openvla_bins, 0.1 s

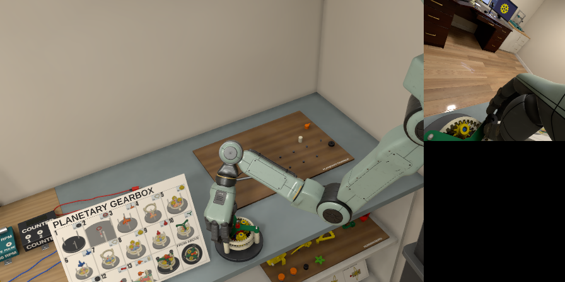R 43 288 1484, 7 77 63, -39 60 -70, 15, tips 20 39 148, 31 73 150, 7 74 149, -13 49 72. Base. Camera 1271, -8 -77 -64

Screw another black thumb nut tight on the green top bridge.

128 128 128 128 131 130 1 128 128 128 128 127 128 128 128 128 128 128 126 128 128 128
